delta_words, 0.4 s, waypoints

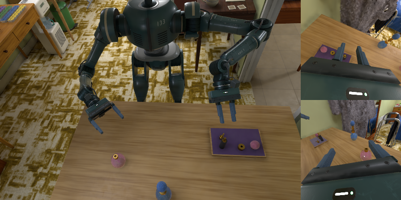R -265 776 461, 65 19 -73, -73 -9 -68, 104. L 225 718 414, 9 59 -80, -99 0 -11, 35. Base. Camera 956, -9 80 60, 99 11 0

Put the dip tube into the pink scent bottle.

R left 15 down 90 near 58 tipaway 3 cw 25 tipright 4 L down 78 away 3 tipaway 0 B500500500
